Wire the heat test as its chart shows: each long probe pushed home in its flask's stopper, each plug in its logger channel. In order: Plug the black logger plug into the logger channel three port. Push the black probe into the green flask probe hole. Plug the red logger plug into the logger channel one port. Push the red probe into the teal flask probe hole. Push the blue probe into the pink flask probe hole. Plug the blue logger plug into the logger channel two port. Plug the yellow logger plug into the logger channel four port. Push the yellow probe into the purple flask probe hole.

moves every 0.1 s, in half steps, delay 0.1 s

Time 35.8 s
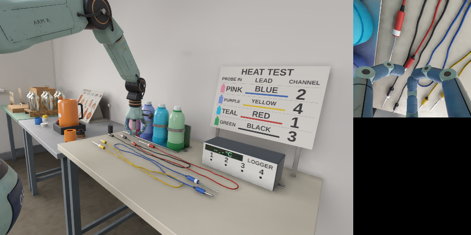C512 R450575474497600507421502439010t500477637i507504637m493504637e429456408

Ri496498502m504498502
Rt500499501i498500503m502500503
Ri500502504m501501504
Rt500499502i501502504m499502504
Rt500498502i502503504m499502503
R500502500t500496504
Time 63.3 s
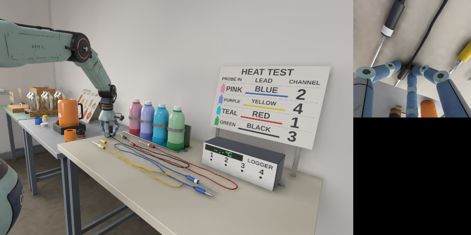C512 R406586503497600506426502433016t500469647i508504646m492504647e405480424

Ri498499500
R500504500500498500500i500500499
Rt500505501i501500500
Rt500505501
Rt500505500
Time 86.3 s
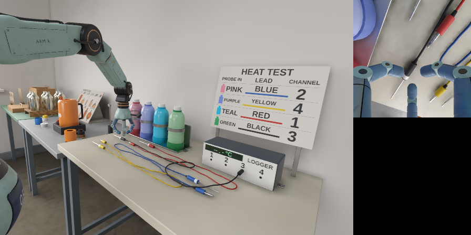C512 R430582493500600500433500426032t500476632i521512632m479512633e417474420

R498532496
R498528498
R500522498502500498500
R500516498
R500510500500500500500
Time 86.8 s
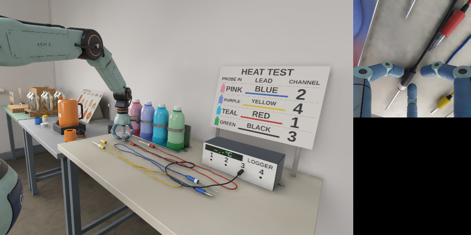C512 R430589493500600500433501425032t500476632i521512632m479512633e417478421

hold
hold
hold
R500500500t500504500i496498500m504497500
hold
Rt500504500i496498500m504497500
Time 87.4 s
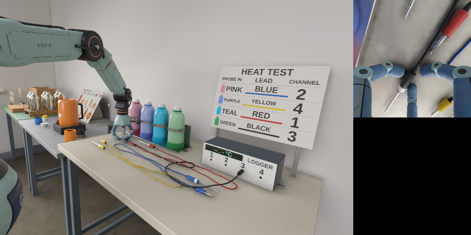C512 R430590493500600500433500426029t500478632i520511633m481511633e417479421

Rt500503500i496498500m505498500
Rt500503500i496498500m505498500
Rt500503500i496498500m505498500
Rt500498500i496498500m500499500
Rt500498500i496497500
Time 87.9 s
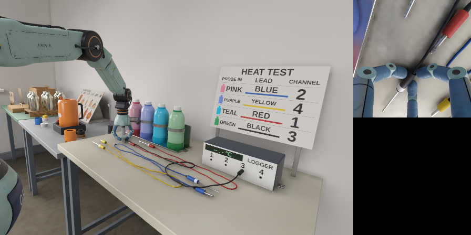C512 R430590493500600500433500425018t500482633i514508633m487509633e417479421

Rt500502499i498498498m503497498
Rt500508496i492495494m510494493
Rt500509496i492495493m511494493
Rt500509495i491495493m510494493
Rt500509494i493494494m507494495
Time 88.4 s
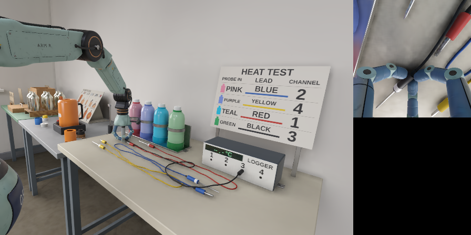C512 R430590493500600500433500425010t500482632i509506630m492506630e417479421

Rt500510494i492493494
Ri493493495m506493496
hold
hold
hold
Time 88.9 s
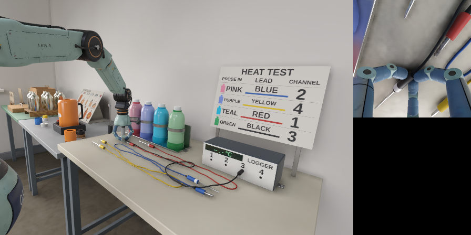C512 R430590493500600500433500426009t500483632i509507630m493506631e417479421

R500482500
R502458498500498498500
R504434496498494494500t500511494i494492495m505492495
R508416494496492490500
R516400491495486480500
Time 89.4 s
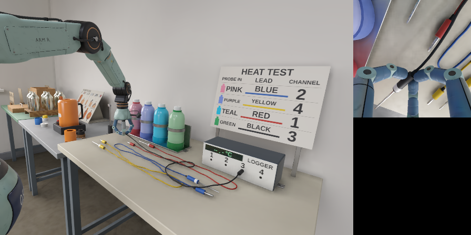C512 R431579492503600500435502424009t500483632i509506631m493506631e417473420

R523390487493480472500t500511492i493491493m505491494
R529388483492476464500t500513491i492490491m507490492
R533394481490474458500t500514490i490489490m509490491
R535404481488474455500t500515490
R537412482488474453500m509489491
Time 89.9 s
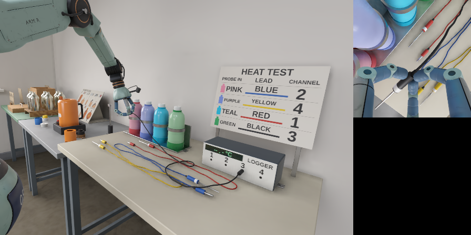C512 R439551488533594497455514412008t500483632i508506631m493506631e411453413

R541416480486472449500
R543422480486472449500
R545428482486472449500
R547432482486472449500
R551436482486472447500
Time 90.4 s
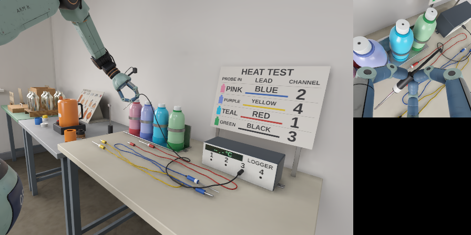C512 R452529482571570502486516402008t500483632i508506631m493506631e406442407

R553438480484472449500
R557442482484470451500i490488490m508489491
R563442483484470451500
R567446483486470451500
R573450485486470453500
